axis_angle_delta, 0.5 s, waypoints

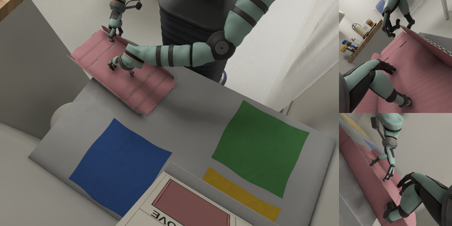R 301 -261 851, 39 8 -92, 90 18 39, 30, tips 14 10 91, 13 69 91, 5 37 62. L 400 -165 814, 1 -2 -100, -7 100 -2, 77, tips 13 3 104, 18 -86 105, 2 -86 105. Base. Camera 718 282 1598, -30 -21 -93, -51 86 -3

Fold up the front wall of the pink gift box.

right position: 2.2 -0.3 -0.7; rotation: -0.55 0.82 -0.17 0.3; gripper: 2.7; thumb: 0.0 0.2 -0.2; index: 0.0 -0.1 0.0; middle: 0.0 0.0 0.1
left position: 0.0 0.2 -0.8; rotation: 0.94 0.32 0.14 1.3; gripper: 7.3; thumb: 0.2 -0.1 0.0; middle: 0.3 0.6 0.1
base: 0.0 0.0 0.0
